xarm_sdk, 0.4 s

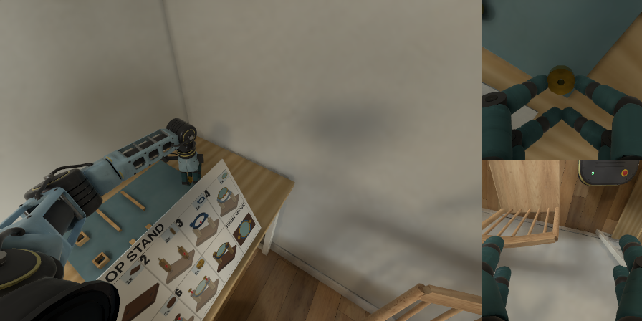R 308 -360 370, 0 0 -100, 0 100 0, 112, tips 19 -66 131, 19 66 131, -19 66 131, -19 -66 131. L 519 356 89, 0 0 -100, 93 36 0, 22, tips 19 18 131, 19 -20 131, -19 -6 127, -19 7 127. Base. Head 20 46. Camera 129 27 681, 65 24 -72, 34 -94 0
right.set_servo_cartesian([308.0, -360.2, 370.3, 179.9, -0.1, -180.0])
right.set_gripper_position(850)
right.move_thumb(18.6, -65.8, 131.2)
right.move_index(18.6, 65.7, 131.2)
right.move_middle(-18.6, 65.7, 131.2)
right.move_ring(-18.6, -65.7, 131.2)
left.set_servo_cartesian([518.8, 355.8, 89.0, 179.8, 0.1, 110.9])
left.set_gripper_position(165)
left.move_thumb(18.7, 18.2, 130.6)
left.move_index(18.6, -19.7, 131.2)
left.move_middle(-18.6, -6.5, 127.0)
left.move_ring(-18.6, 7.1, 127.0)
base.move(0.0, 0.0, 0.0)
head.move(20.0, 45.7)

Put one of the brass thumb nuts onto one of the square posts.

right.set_servo_cartesian([308.0, -360.4, 370.3, 179.9, -0.1, -180.0])
left.set_servo_cartesian([526.2, 390.0, 128.4, 179.8, 0.0, 148.1])
left.set_gripper_position(48)
left.move_thumb(18.7, 5.2, 125.6)
left.move_index(18.6, 2.3, 122.2)
left.move_middle(-18.6, 0.5, 124.0)
left.move_ring(-18.6, 0.1, 124.0)
base.move(0.0, -0.1, 0.0)
head.move(19.9, 45.8)
